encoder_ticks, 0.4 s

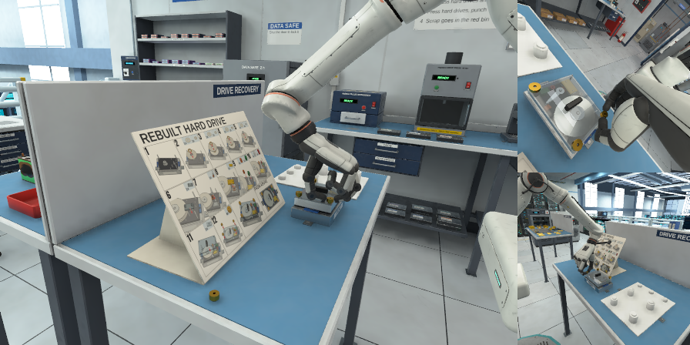R joints 2 36 96 -46 101 131, 510 -87 52, -3 0 -100, -92 -38 2, 8, tips 23 46 154, 25 86 156, 9 64 89, -14 60 80, -31 60 72. Torso joints 590. Base. Camera 341 658 369, 43 -85 -31, -88 -47 4
2068,2460,3140,1528,3200,3533,8,23,46,154,25,86,156,9,64,89,-14,60,80,-31,60,72,590,0,0,2048

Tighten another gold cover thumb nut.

1977,2320,3375,1352,2897,3392,8,24,46,155,25,87,157,9,63,100,-14,58,88,-30,56,81,590,0,0,2048
